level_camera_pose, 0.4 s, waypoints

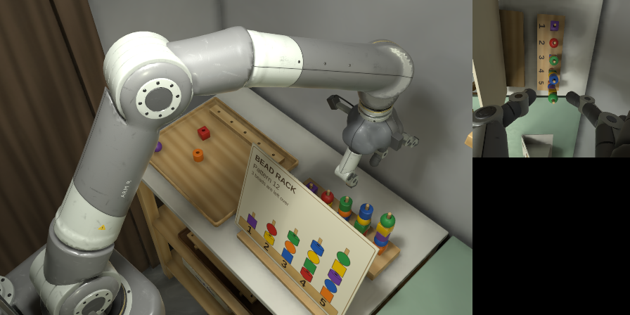R 228 830 652, 4 100 3, 75 -6 66, 49, tips 0 -37 176, 30 124 157, 0 35 178, -30 122 159. Base. Camera 1116, -4 77 64, 100 5 0
R557708413504600503575494566049t500500500i500500500m500500500r500500500 B500500500

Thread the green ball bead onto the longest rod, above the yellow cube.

R555705415504600503575495566049r500503497
